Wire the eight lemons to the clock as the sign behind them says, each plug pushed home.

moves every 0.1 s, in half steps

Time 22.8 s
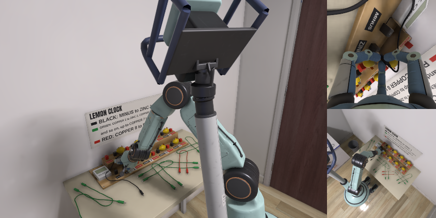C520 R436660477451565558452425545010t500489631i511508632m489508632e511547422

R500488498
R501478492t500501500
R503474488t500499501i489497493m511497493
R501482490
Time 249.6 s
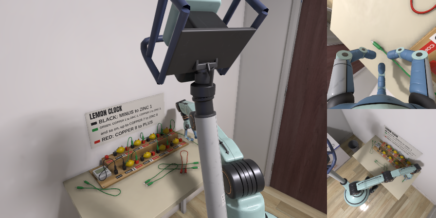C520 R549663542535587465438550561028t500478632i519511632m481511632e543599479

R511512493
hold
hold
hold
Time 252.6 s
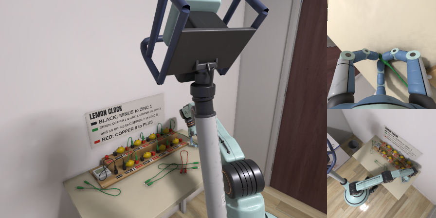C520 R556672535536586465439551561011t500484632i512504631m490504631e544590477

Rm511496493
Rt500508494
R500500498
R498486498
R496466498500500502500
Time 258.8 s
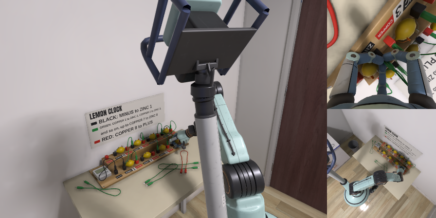C520 R506665536431562536445422529004t500496625i511506631m490509631e548559460

hold
R500526498498498504500
hold
R500526498498500504500
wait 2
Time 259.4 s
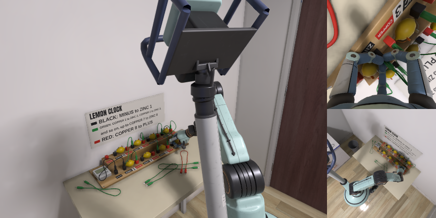C520 R506665536430563535445422529004t500496625i511506631m490509631e548559460

R500518498i491495494m509493494
R500510498i499500500m501500500
R500502498t500498500i501501500m499501500
R500494498t500496501i503502500m497502500
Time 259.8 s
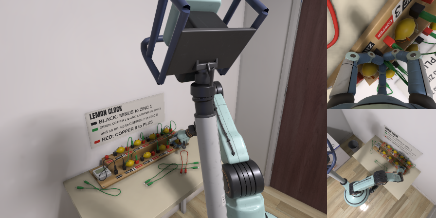C520 R506665536430563535445422530006t500496625i512506632m489510632e548558460

Rt500489503i505504500m494502500
Rt500489505i506505500m493502500
Rt500490505i504503501m495500501
R500500500t500492505i501501501m499499501
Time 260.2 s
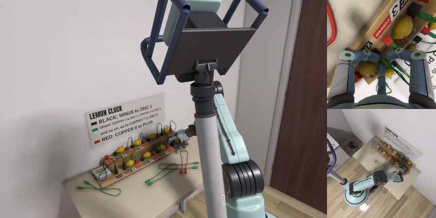C520 R506664536430562535446421530022t500486629i518510632m482512632e549558460

Rt500492506m501498501
Rt500492505
R500502502t500491506
R498496502500498500500t500491506
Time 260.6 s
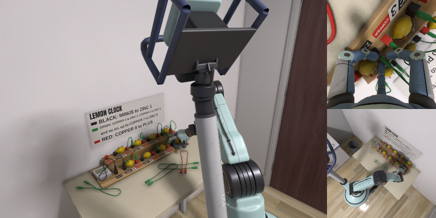C520 R506663536429562535446421530022t500482631i517510632m483510633e549558459

R498486504t500491505
R498478504502498500500t500493504
R498474504
R498474504502498500500t500501500
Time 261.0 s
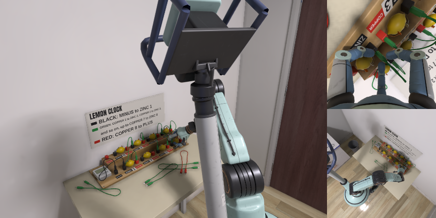C520 R506658537429562534445421528028t500474636i517510632m483510633e549556457

R498478504502496500500t500504498
R498486502t500506497
R500494500t500505497
hold
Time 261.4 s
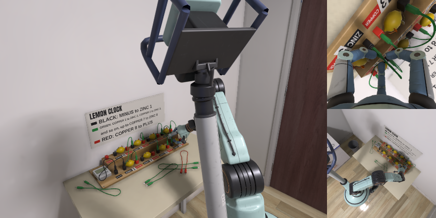C520 R506656537429562534444421526024t500479633i517510632m483510633e549554456

R500500500
Rt500505500i496497500m504497500
hold
Ri496497500m505497500
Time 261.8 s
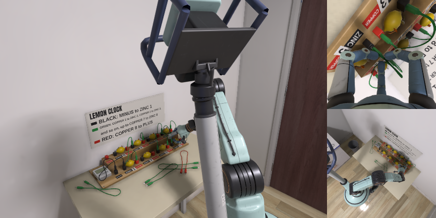C520 R506656537429562534444421526016t500484633i514508632m486508633e549554456

Rt500504500i496498500m505498500
Rt500504500i496498500m505498500
Rt500499500i496498500m505497500
Ri496497500m505497500
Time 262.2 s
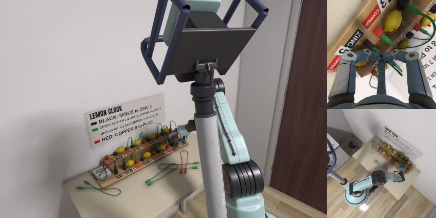C520 R506656537429562534444421526008t500487633i510506633m491506633e549554456

Ri496497500m505497500
Ri498499500m503498500
Rt500504498i496498497m504498496
Rt500507497i493497495m507496494
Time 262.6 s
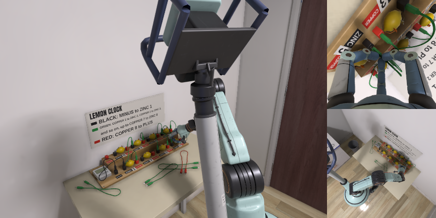C520 R506656537429562534444421526007t500485633i509505634m493504634e549554456

Rt500507497i492496494m508496493
Ri492496494m509496493
Rt500503499i491496494m510495493
Rt500503498i490496493m511495492
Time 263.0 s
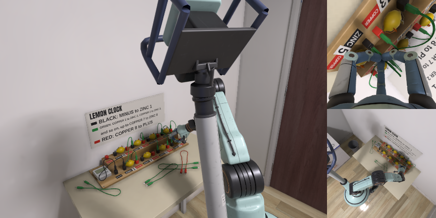C520 R506655537429561534444421526001t500491630i509503632m493502633e549554456

Rt500504498i489495493
Ri488495492m512495491
Rm513494491
Rt500505497i487494491m514494490
Ri486494490m514493489
Rt500506496m515493488
R500504500t500507495i485493488m516493487
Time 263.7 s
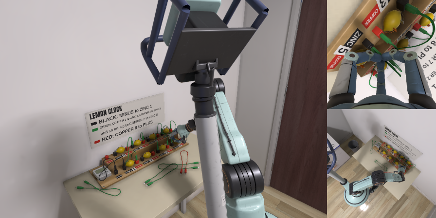C520 R506655537429561534444421526001t500492630i509503633m493502633e549554456

R500514500i484493487m517492486
R500524500t500508495i483492487
R500528500i483491486m518491485
R500528500t500508494i482491485
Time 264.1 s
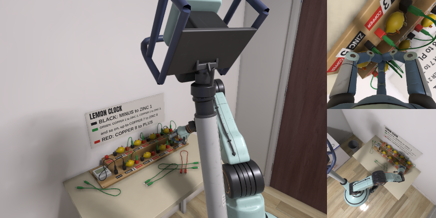C520 R506657537428561534445421526000t500494630i509505633m493504633e549555457

R498530500i481490484m519489483
R498536500t500508494i481489484m520488483
R498540500i480487483m520487482
R496544502m521485482
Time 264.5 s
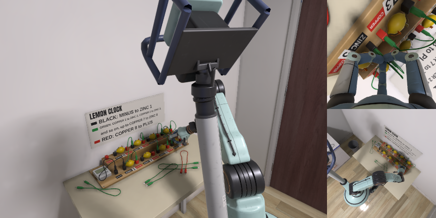C520 R506659537428560535445420525001t500497628i509508632m493508633e549556458

R496544502t500506495i479485483
hold
Ri479484483
Rm521483482
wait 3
R492530503t500502497i481486485m519485484
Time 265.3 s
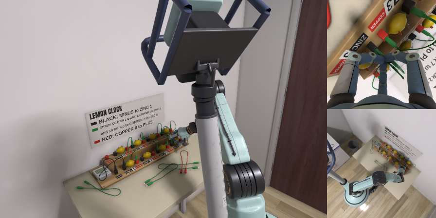C520 R506659537428560535446420525002t500498628i509509632m493509632e549557459

R492518503t500493502i491492493m507492493
R494508503t500485504i505500499m494500499
R496500500t500482505i510503501m488504501
R496500500t500482505i512504501m486505501
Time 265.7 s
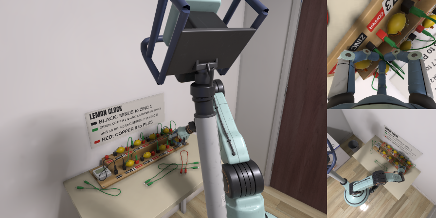C520 R506659537429561534445421526018t500482632i514509632m487509632e549556458

Rt500491502i509503502m490504502
R500500500t500498500i503501500m496501500
hold
R504496500i499500500
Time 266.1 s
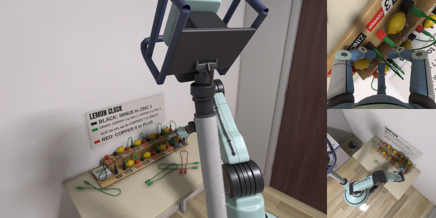C520 R506658537429562534444421526029t500477633i520511632m480511632e549556458

R513484494m501500500
R527470487
R539454473498502500500
R546448458494504501500
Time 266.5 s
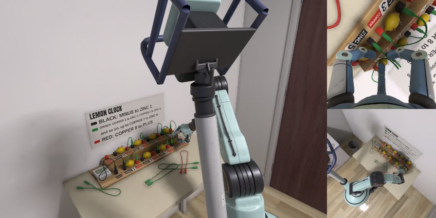C520 R512651533429562534445421528028t500478632i519511632m481511632e551551453

R541452433476514505500
R530462410455526509500
R508480398437532511500
R490498394425534511500
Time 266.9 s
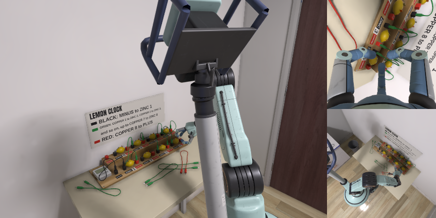C520 R517644513431568524459435564028t500478632i519511632m481511632e553540440

R472512401422534505500
R462520412424532501500
R451524421423530495500
R446526432426528490500
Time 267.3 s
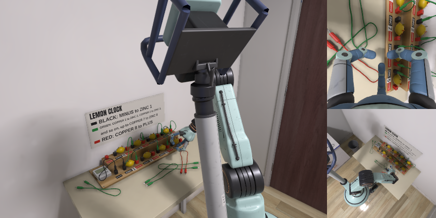C520 R508649494435576500479482596028t500478632i519511632m481511632e549538435

R442528434430526484500
R442528434433526478500
R440528432438528469500
R438530431441526462500
